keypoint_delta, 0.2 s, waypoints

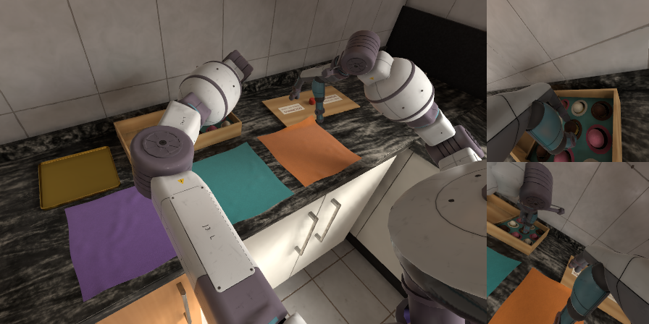R 247 491 792, 0 100 0, -47 0 88, 119, tips 21 -14 152, 30 130 154, 6 130 155. L -101 605 861, 0 100 0, 96 0 -29, 13, tips 22 -34 153, 23 -82 155, 9 -54 88. Base. Camera 662, 5 70 72, 100 -7 0

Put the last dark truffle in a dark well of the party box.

R500500500 L501505500496500501504500498t500497500i500502499m500500501
